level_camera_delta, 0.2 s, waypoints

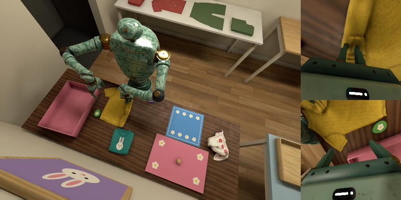R -380 961 523, 13 99 -6, -44 0 -90, 110. L -148 1101 507, 10 100 -2, -99 10 12, 22. Base. Camera 1124, 4 90 42, 100 -5 0

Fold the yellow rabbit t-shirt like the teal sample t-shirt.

R500500500500500500500 L501499500500500500491 B500500500
